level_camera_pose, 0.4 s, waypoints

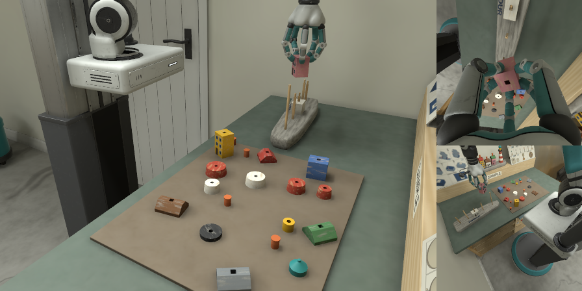R 259 206 1031, 0 100 -1, 37 0 -93, 42, tips 0 -28 147, 26 -8 146, 16 22 146, -18 26 147, -28 -9 147. Base. Camera 1292, 0 44 90, 100 -1 0
R565551508500600499537500407042t500500500i500500500m500500500r500500500l500500500 B500500500

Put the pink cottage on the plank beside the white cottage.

R567565521500600500493500400027t500507497i494498498m495498498r505491496l509502497
